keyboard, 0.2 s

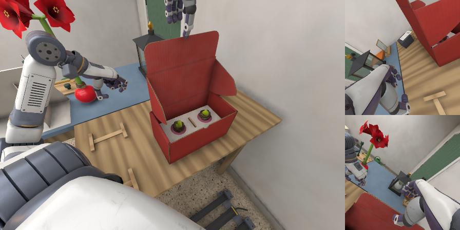R 16 96 404, -10 98 19, -47 -21 85, 60, tips 15 9 125, 21 85 126, 4 85 125, -12 85 122, -27 87 109. L -222 327 402, 0 100 1, -78 1 -62, 25, tips 16 -19 107, 17 -75 107, 6 -43 74, -10 -40 66, -21 -39 59. Base. Head 32 47. Camera 1286, 0 74 68, 100 0 0

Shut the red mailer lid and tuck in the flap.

R> f12 x1
